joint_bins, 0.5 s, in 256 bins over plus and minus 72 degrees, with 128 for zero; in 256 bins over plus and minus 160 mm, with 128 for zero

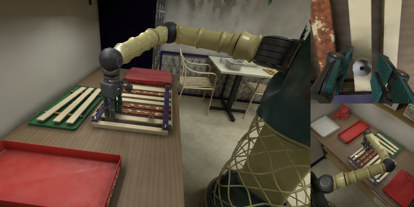R joints 103 79 69 100 91 82 -92, 661 -593 56, -1 0 -100, 92 39 -1, 40. Torso joints 633. Base. Camera 971 -38 457, -62 -61 -49, -73 68 8

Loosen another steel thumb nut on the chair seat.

132 131 129 129 129 134 140 105 128 128 128 128
